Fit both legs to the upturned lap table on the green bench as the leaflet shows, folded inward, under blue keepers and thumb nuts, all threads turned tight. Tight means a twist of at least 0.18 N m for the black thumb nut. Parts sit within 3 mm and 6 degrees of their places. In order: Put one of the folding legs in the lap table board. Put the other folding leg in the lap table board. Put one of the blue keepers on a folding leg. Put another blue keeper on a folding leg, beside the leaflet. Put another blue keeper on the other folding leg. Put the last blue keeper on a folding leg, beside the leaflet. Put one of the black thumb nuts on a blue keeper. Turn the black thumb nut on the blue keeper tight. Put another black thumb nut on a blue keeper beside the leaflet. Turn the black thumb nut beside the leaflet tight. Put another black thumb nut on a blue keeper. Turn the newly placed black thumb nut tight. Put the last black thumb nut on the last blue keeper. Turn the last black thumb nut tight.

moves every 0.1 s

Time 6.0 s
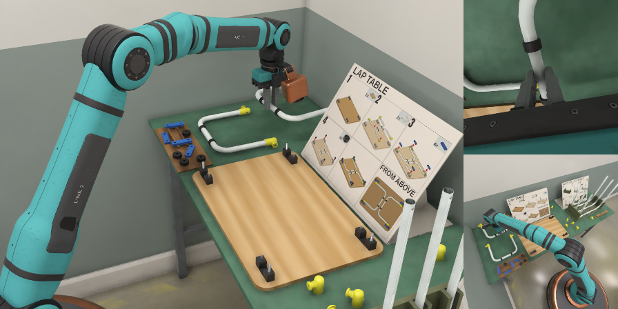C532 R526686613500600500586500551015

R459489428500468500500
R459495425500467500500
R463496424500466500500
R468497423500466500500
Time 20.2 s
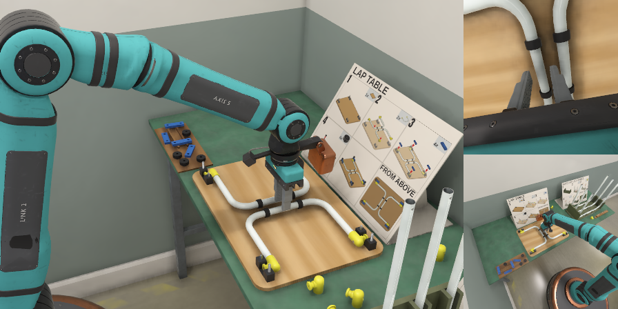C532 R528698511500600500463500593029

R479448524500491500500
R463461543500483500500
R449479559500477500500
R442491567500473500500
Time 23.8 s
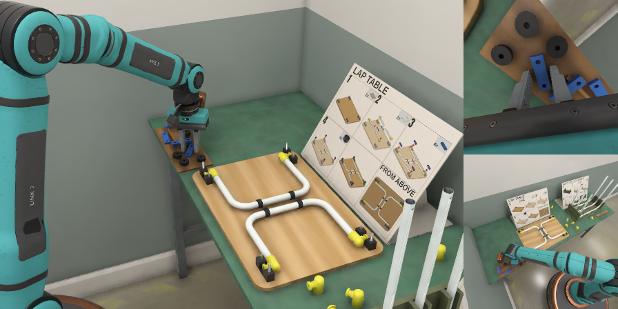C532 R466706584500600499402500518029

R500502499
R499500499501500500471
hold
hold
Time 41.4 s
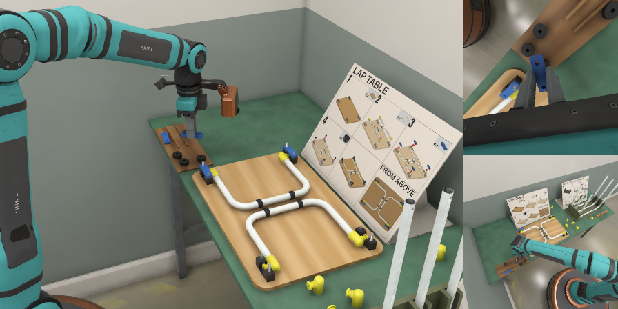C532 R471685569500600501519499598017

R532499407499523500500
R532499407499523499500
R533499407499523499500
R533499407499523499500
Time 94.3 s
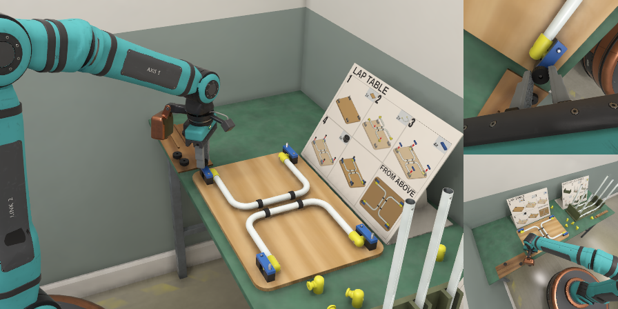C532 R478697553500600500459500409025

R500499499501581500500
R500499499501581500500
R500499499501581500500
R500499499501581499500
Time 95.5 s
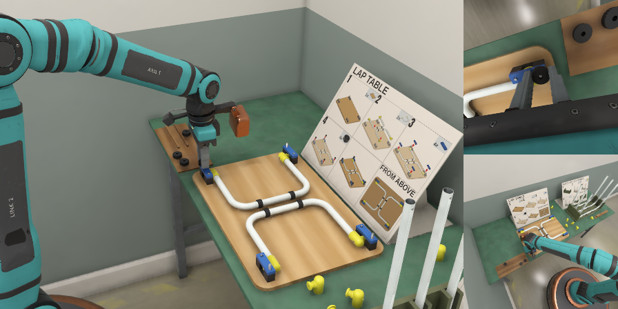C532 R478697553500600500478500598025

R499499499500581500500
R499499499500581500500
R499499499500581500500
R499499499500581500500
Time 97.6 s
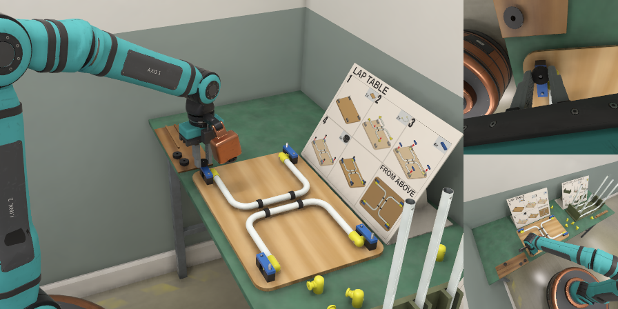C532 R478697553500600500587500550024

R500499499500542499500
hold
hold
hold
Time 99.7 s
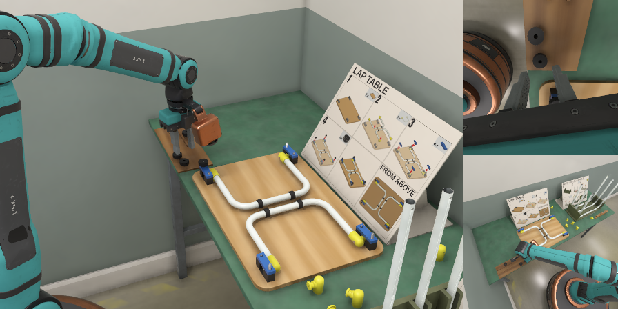C532 R464695567501600499580500560037

R498505500501498500500
hold
hold
R500499499
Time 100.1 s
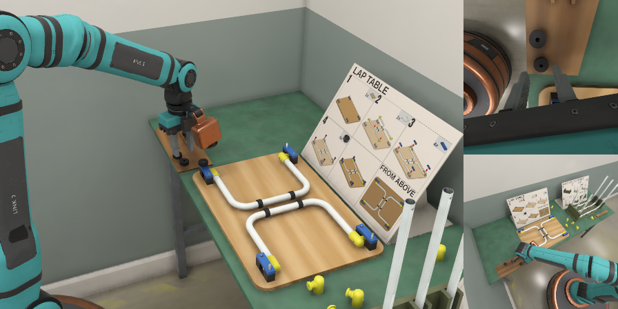C532 R463696567501600500579500561037

R500500499
R500508500
R500516500
R500523500500500501500
R500524499
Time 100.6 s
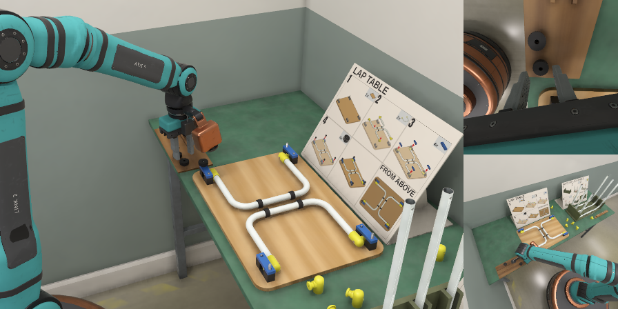C532 R463700567501600500579500561037

R500517499
hold
R499503499
R499500499500500500464
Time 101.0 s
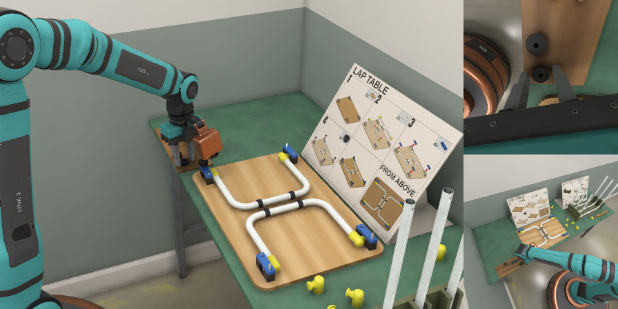C532 R463704567500600500579500561037

hold
hold
hold
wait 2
R500489499
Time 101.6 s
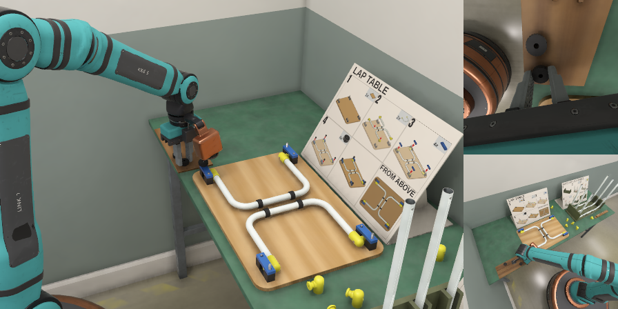C532 R463705567500600500579500561024

R500477499
R501456499501498499500
R504441500501492499500
R515444501500476500500
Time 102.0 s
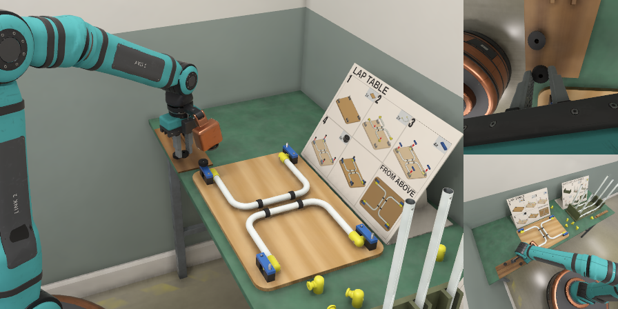C532 R464695567500600500578500563024

R526459502500458500500
R536477503499444500500
R541489504500436500500
R542494504500433500500
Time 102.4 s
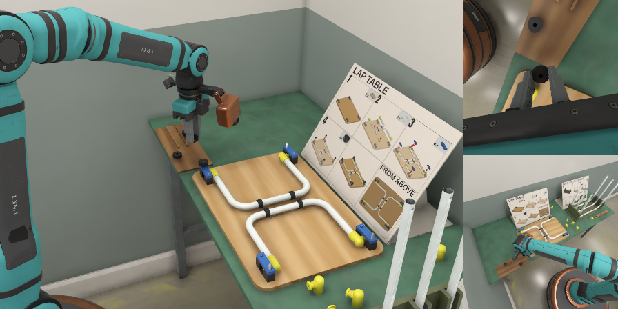C532 R472685569500600500540500591024

R542496504500432500500
R543497504500431499500
R543497504500431499500
R543498504500431499500
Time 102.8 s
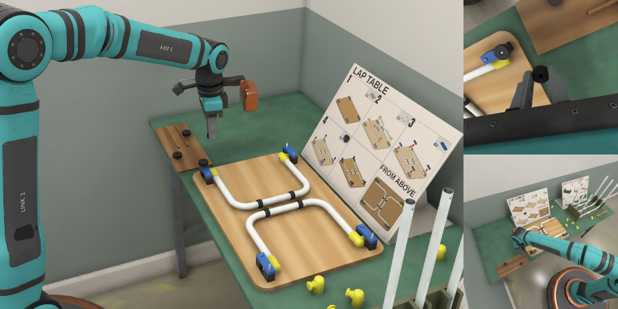C532 R485685570500600500471500596024

R543497504500432500500
R543498504500432500500
R543497504500432500500
R543498504500431500500
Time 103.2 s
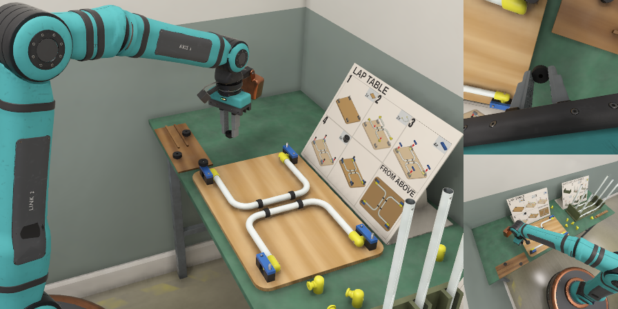C532 R498684572500600500416500555024

R543498504500432500500
R543498504500432500500
R543497504500432500500
R543497504500432500500
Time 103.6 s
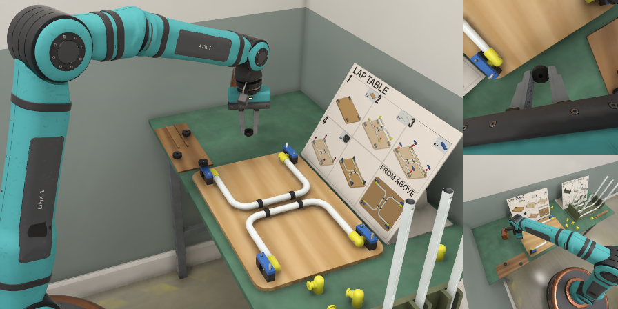C532 R511684573500600500401500488024

R543497504500432499500
R543498504500432499500
R542498504500432499500
R540498504499435500500
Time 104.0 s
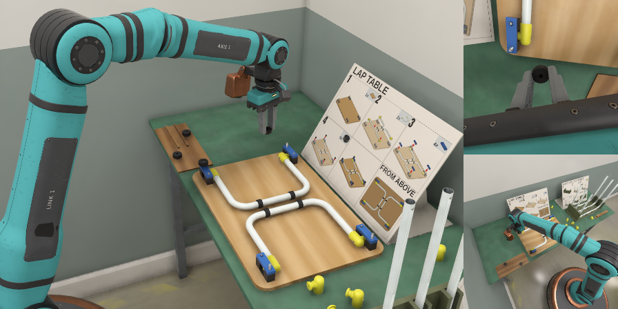C532 R523684575500600500432501427024

R538497503499439500500
R531498503499451500500
R523498502500463500500
R514498500500477500500
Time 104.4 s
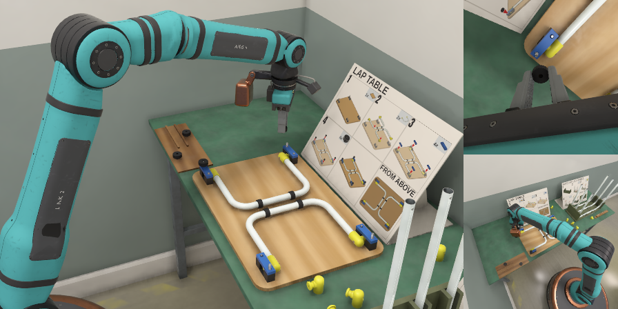C532 R533684576500600500482500402024

R507498500
hold
hold
hold
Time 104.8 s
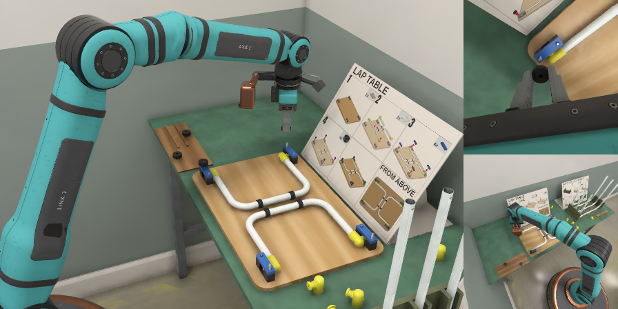C532 R535683577500600500492500400024

hold
R500505499
R502512499
R503520499500499500500
R503525499
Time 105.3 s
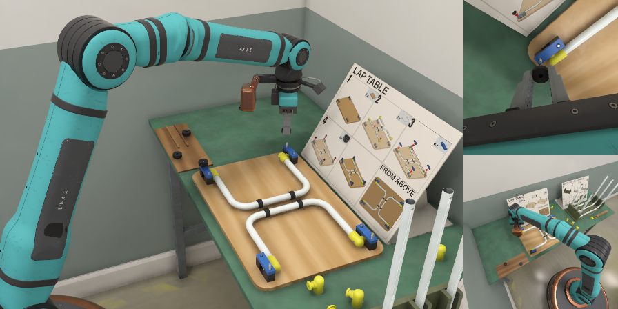C532 R536686577500600500492500400024

R502523498
R501518499
hold
R500504499
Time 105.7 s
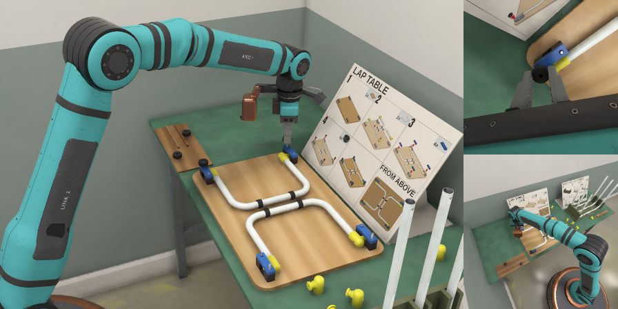C532 R536693576500600500493500400024

R500501499
hold
hold
hold
R500501499
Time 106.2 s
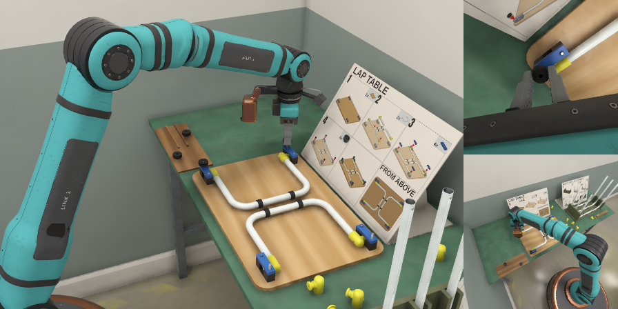C532 R537694576500600500493500400024

R499503499500504500500
R499504499500521500500
R499502499500542500500
R499500499501559500500
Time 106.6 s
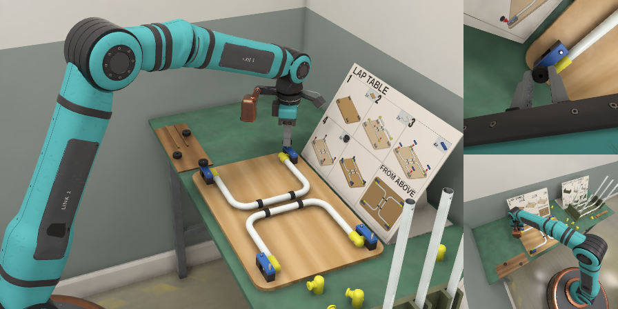C532 R536695576500600500484500401024

R500499499501569500500
R500499499501572500500
R500499499501573500500
R500499499501573499500
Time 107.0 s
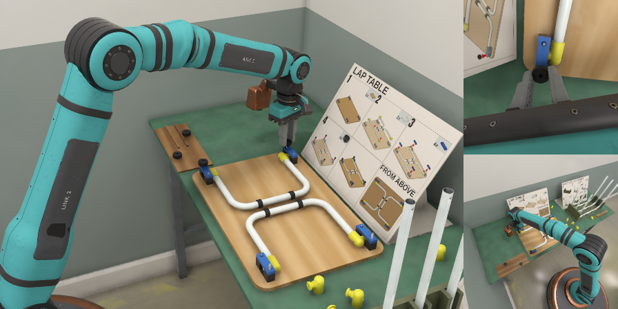C532 R536695576499600500419500441024

R500499499501574499500
R500499499500574499500
R500498499500574500500
R500499499500574500500
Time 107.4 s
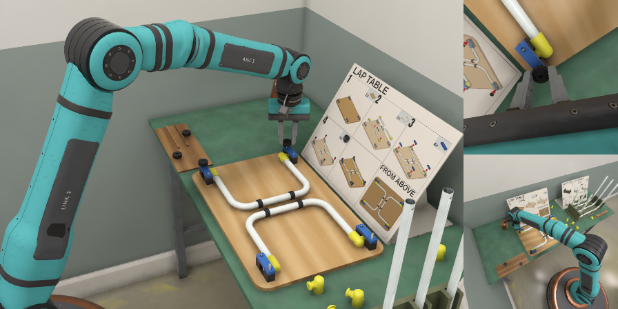C532 R536695577499600500401499513024

R500499499501571499500
R500498499500553499500
R500498500500532499500
hold
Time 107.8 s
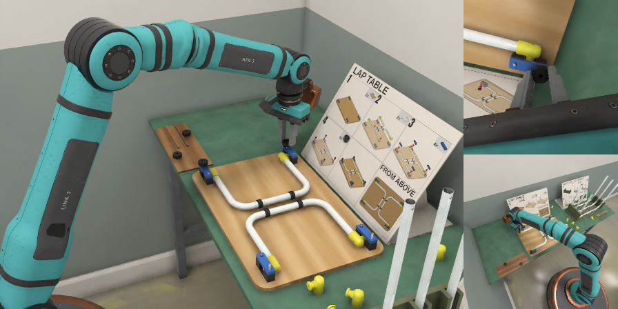C532 R536695576500600500426500567024

hold
hold
hold
R500499499500478500510
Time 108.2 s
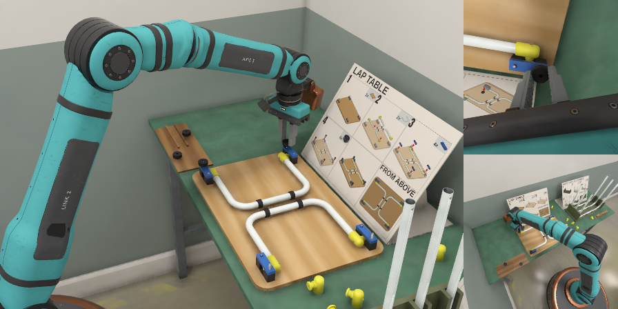C532 R537695577500600500429500571024

R500499499500456500500
R499499499500436500500
R499499499500427500500
R499499499500424500500
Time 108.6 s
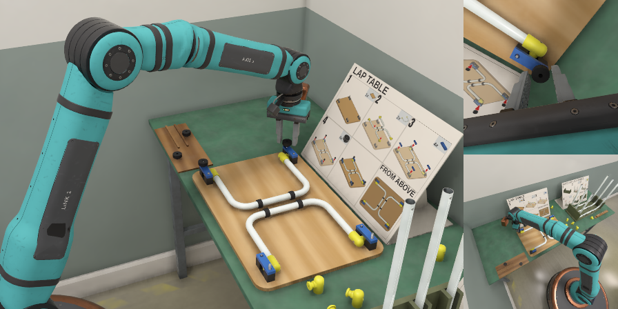C532 R536695577500600500404500527034

R500499498500423500500
R500499498500423500500
R500499498500423500500
R500499499500423500500
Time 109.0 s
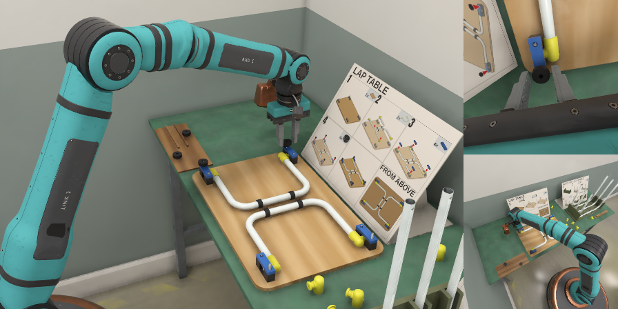C532 R537695576500600500413501451034

R500499499499422500500
R500500499499422500500
R499500499499422500500
R499500499499423500500
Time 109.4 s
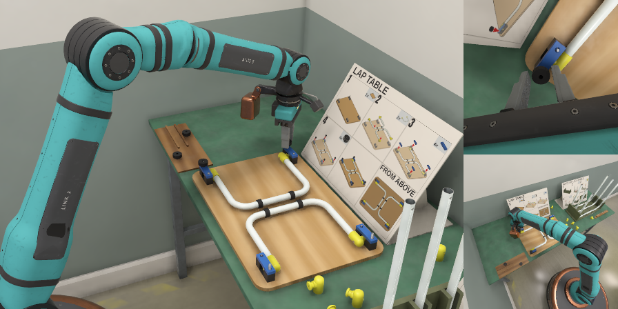C532 R537696576500600500475500403034

R499499499499426500500
R500499499499444500500
R500499499500468500466
R500499499500505500500
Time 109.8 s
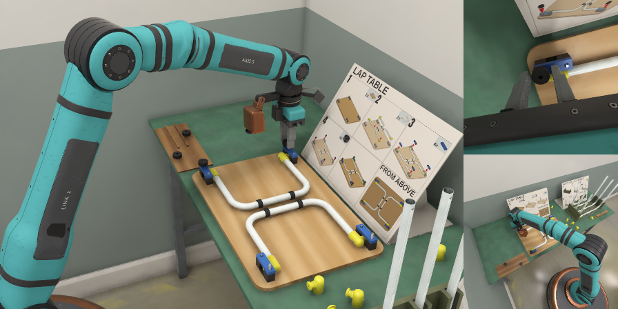C532 R537696576500600500538500408034

R500498499500537500500
R500498499500560500500
R500498499501572500500
R499498499501576500500
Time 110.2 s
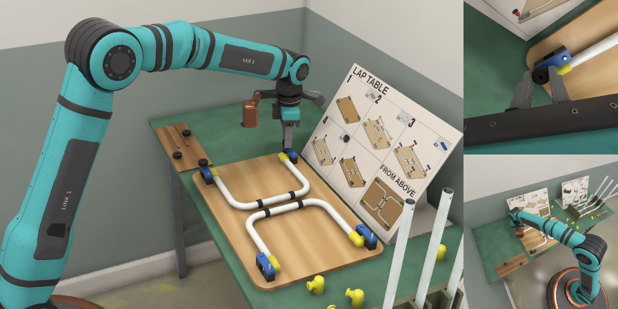C532 R537696576500600500494500400025

R499498499501577500500
R500498499501577500500
R500498499501577500500
R500498499501577500500
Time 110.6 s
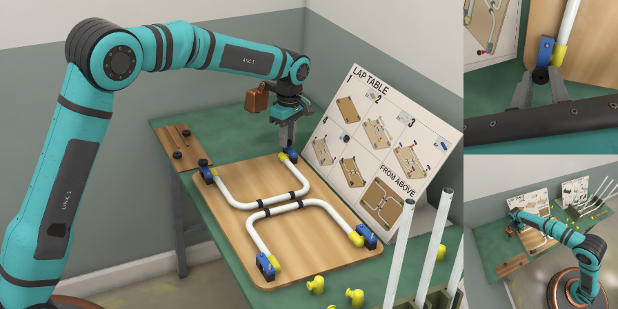C532 R537696576500600500425500434025

R500498500501577500500
R500498500501577499500
R500498500501577499500
R500498500501577499500
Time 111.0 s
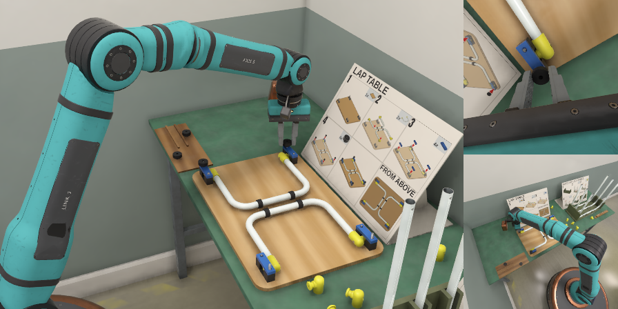C532 R536696576499600499400499507025

R500498500501574499500
R500498500501557499500
R500498500501533499510
R500498499500496499508
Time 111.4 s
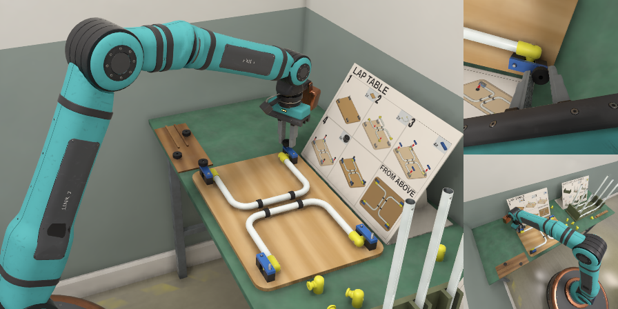C532 R536696576499600500425499566031

R500498499500463499500
R500499499500440499500
R500499499500429500500
R500499499500425500500
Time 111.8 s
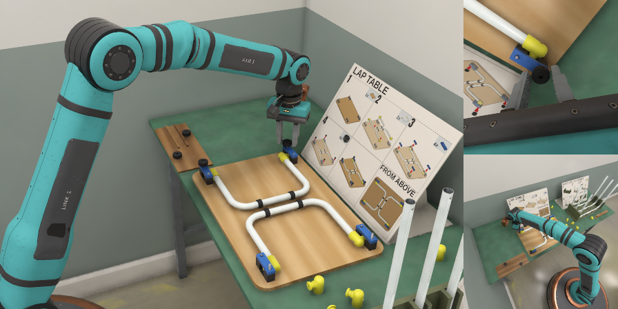C532 R537696577500600500404500527033

R500498499500423500500
R499498499500422500500
R499498499500422500500
R499499499499423500500
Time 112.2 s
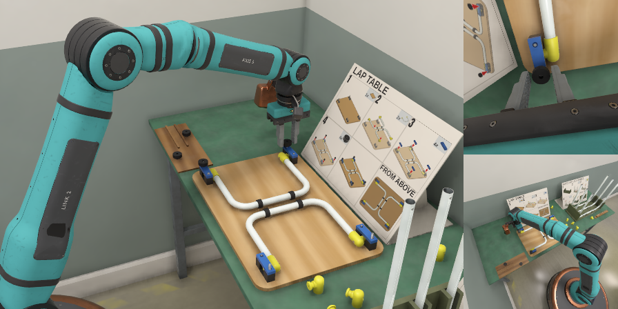C532 R537696577500600500413500450033

R500499499499423500500
R500499499499423500500
R500498499500422500500
R500498499500422500500
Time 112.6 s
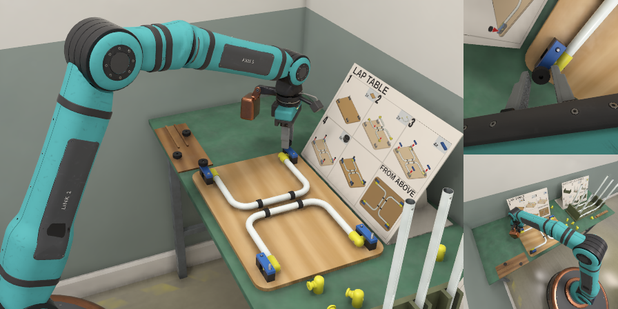C532 R537696577500600500475500403033

R500498499499426500500
R500499499499444500500
R499499499499469500467
R499499499500505500500
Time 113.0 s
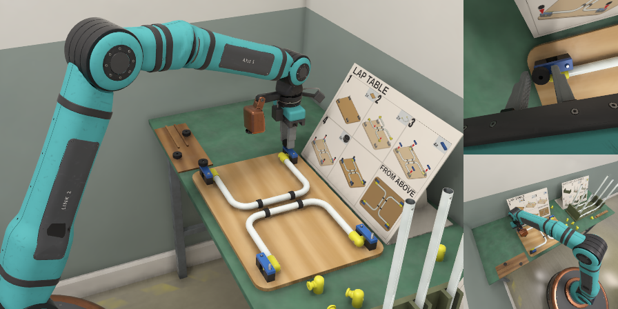C532 R537696577500600500538500407028

R499498499500538500500
R499498499500561500500
R499498499501572500500
R499498499501576500500
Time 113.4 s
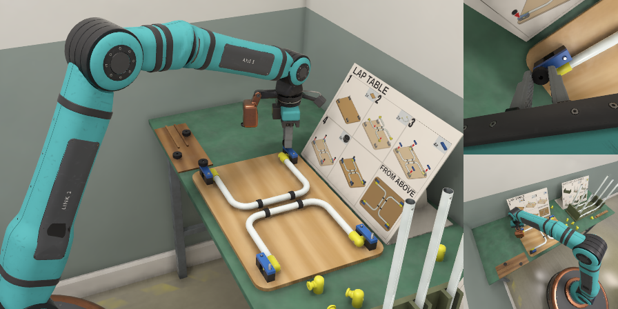C532 R537696576500600500493500400024

R499498499501577500500
R499498499501578500500
R499498500501578500500
R499498500501578500500
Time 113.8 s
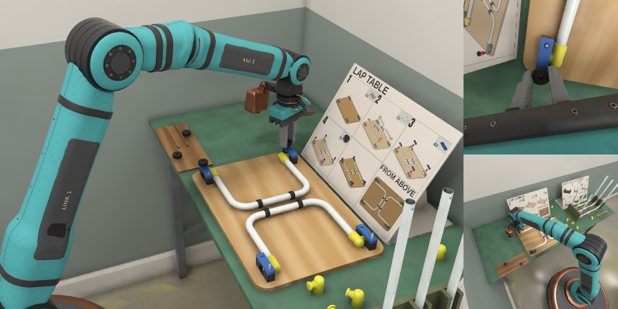C532 R537696576500600499424500435024

R500498500501578500500
R500498500501578499500
R500498500501578499500
R500498500501578499500
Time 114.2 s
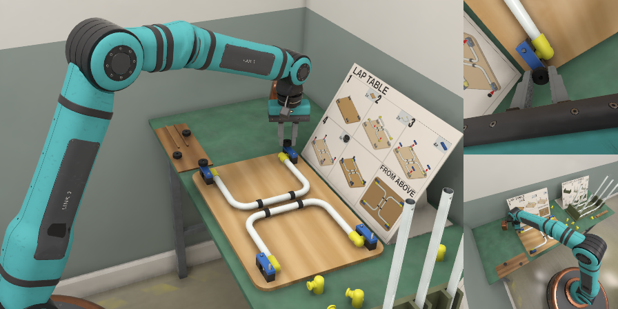C532 R536696576499600499400499509024

R500498500501574499500
R500498500501556499500
hold
hold
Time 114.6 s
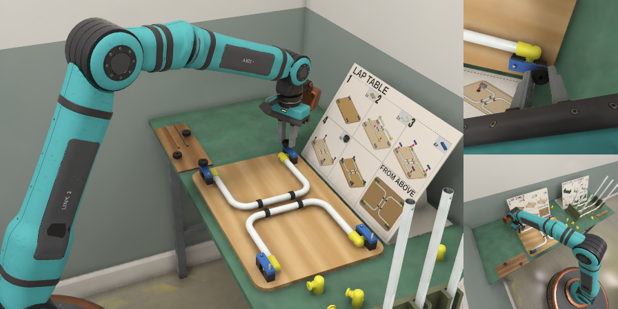C532 R536696576499600500426500567024

hold
hold
hold
R500498499500500500500
hold
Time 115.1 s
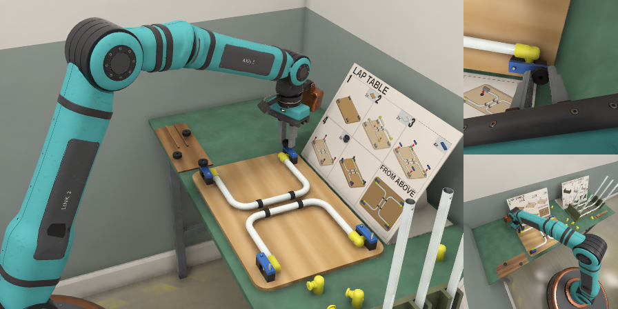C532 R536696576499600500429500571024

hold
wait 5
R500498499500497500510
R500498499500478499509
R500498500500456499500
